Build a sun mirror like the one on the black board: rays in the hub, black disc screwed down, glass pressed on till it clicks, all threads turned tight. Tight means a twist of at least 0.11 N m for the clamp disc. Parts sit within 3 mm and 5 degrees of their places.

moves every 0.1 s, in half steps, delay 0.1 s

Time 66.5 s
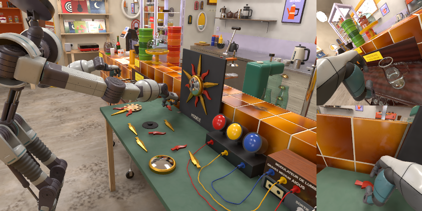C522 R525674674489590543593494537019t524531633i525585636m509554593e440601550 L414642746520593531458537417018t524469633i525415635m509446593e280630693

R502524500500500500500
R502514498
R500510500
hold
Rt498500501
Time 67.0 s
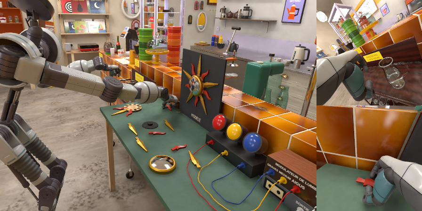C522 R525678675488590543592494538018t525531632i525585636m509554593e437602556 L414641746520593531458537417018t524469633i525415635m509446593e280629693

hold
R502508500t498501501i500498499
Rt499504501i501494500
hold
R502508500i501495500
Ri500495500
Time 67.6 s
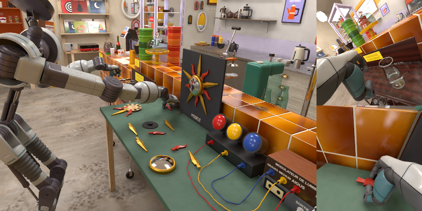C522 R525678675488590543592494538013t526534633i526580636m509554593e437602556 L414641746520593531458537417018t524469633i525415635m509446593e280630693

Rt498502501i500495500
Rt499499500i500499499
Rt499501499i501498498m500500498
Rt499504498i501496497m500499496
Rt499505499i501495498
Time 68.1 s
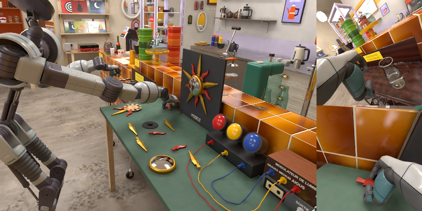C522 R525678675488590543592494538011t526534632i527577635m509554592e437603556 L414641746520593531458537417018t524469633i525415635m509446593e280630693

R502504500t499506499i501494498m500500496
R502492500i501493498m500500496
R500476500m500500496
R492452497500496498500i501494498m500500496e530482455
R477438491500490500500t499503499i500496499m500500496
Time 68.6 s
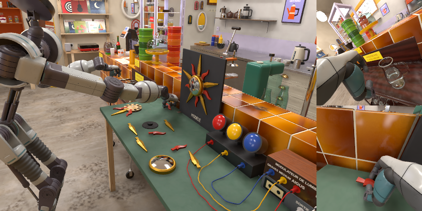C522 R525675676489590543592493538009t525536633i527577635m509553585e438602554 L415642747520593531458537417018t524469633i525415635m509446593e280630693

R450448480500480500500t500504498m500500496
R421470474500468502500t500505498i501495498m500500497
R407486468500462502500i501494498m500501497e524512408
R405490470500460502500t500506498i501493497e516510417
R405496468500460502500m500502499e511512429
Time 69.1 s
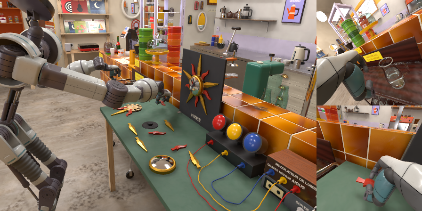C522 R508666669480590538581493558009t525536633i526577636m509554580e446601533 L414641746520593531458537417018t524469633i525415635m509446593e280630693

R403506470500460504500t500506497m500501499e503518440
R405510470501460504500e498520449
R407516470501460504500e495524457
R417518474500464502500
R430520477500470502500
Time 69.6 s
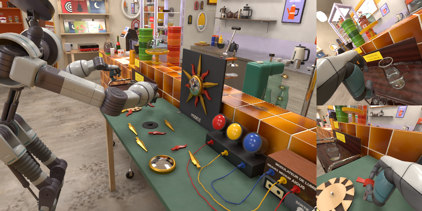C522 R483668661468590530556493582010t525536633i526577636m509555579e447605517 L414641746520593531458537417018t524469633i525415635m509446593e280629693

R455522486500480502500
R479528493
R492524499t500505498i501494498
R500514500500498502500t500503499i500496499
Rt500502499i500497499m500500501
